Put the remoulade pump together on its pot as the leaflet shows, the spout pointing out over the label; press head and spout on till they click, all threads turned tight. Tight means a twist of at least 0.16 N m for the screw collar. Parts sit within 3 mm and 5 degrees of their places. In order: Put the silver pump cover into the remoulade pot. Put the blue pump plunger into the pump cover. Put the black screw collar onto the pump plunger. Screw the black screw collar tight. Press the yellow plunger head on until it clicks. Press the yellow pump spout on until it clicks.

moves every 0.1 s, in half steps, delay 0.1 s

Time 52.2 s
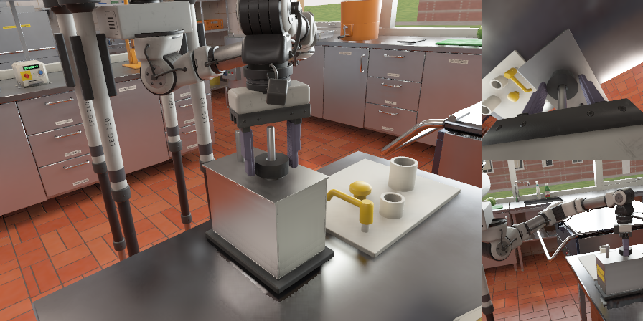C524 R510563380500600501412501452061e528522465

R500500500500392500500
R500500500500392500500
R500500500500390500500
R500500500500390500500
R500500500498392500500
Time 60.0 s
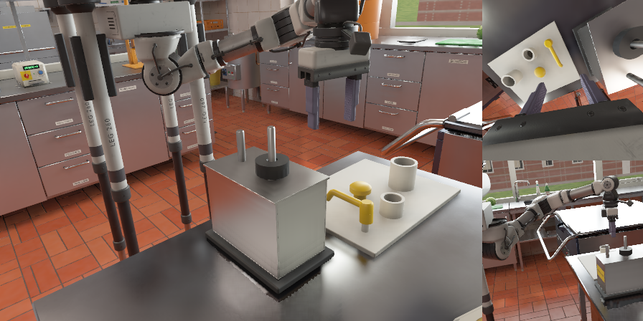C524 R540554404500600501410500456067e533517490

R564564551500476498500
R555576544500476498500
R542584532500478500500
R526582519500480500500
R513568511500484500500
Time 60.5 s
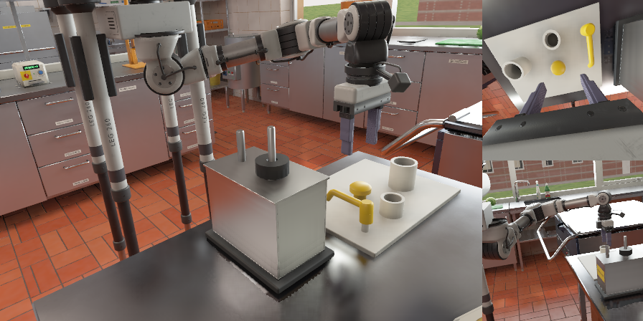C524 R557576417500600501423500436067e535529504

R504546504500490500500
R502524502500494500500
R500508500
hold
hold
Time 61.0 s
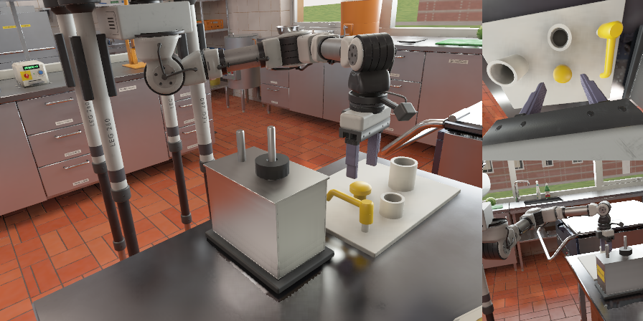C524 R558585418500600501428500431067e536532505

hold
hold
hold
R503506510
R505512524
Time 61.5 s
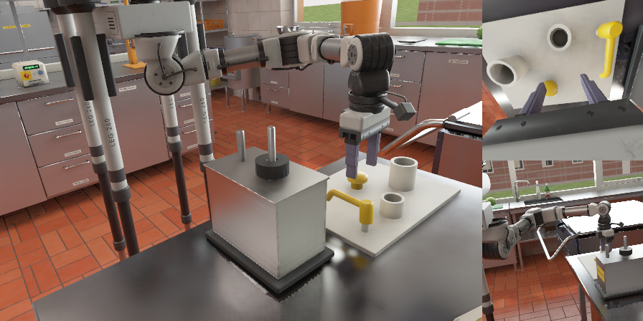C524 R558585418500600501428500431067e536533505

R509520543
R510528553
R509536545
R505542526
R503538510
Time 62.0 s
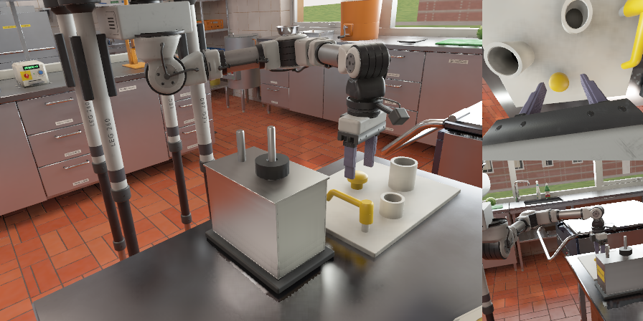C524 R560592429500600500428500431067e534537515

R500530502
R500516500
hold
hold
R500500500500500498460
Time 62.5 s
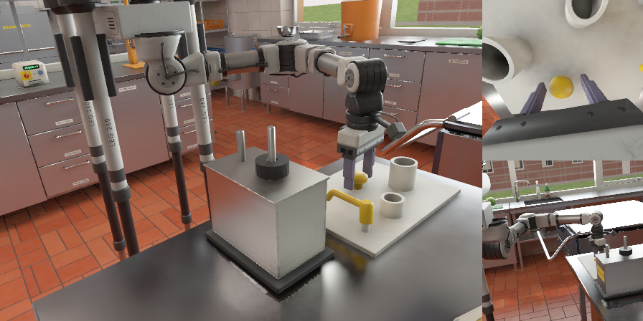C524 R560597430500600501428500431067e534539516

R500500500500500498460
R500500500500500500460
R500500500500500502460
R500500500500500500460
R500500500500500500490
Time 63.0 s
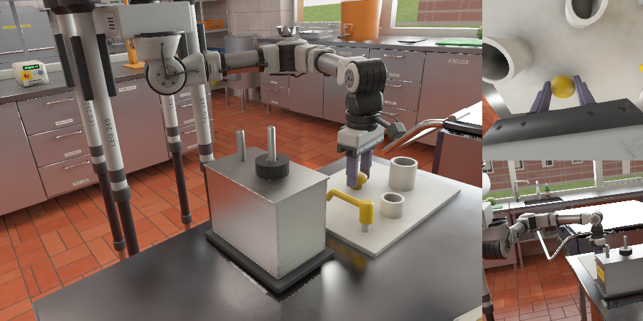C524 R560597430500600501428500431042e534539516

R500500500500500500490
R500500500500500500490
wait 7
R500502500
hold
hold
R500490500
R500474498
R493448493
